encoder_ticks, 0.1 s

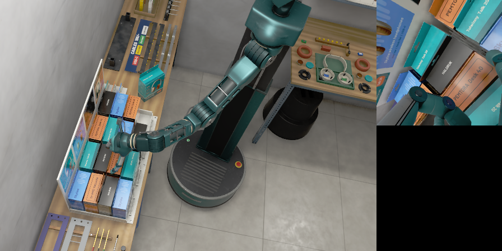R joints 24 42 66 -56 -61 -124, 601 -385 222, 15 -51 -85, -24 82 -53, 111, tips 0 27 99, 71 41 152, -72 41 152. Torso joints 796. Base. Camera 1162 0 1594, -52 -9 -85, -41 90 15
2323,2527,2797,1410,1358,642,111,0,27,99,71,41,152,-72,41,152,796,0,0,2048

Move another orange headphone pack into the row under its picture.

2323,2526,2796,1410,1360,644,111,0,28,101,71,41,152,-72,41,152,796,0,0,2048
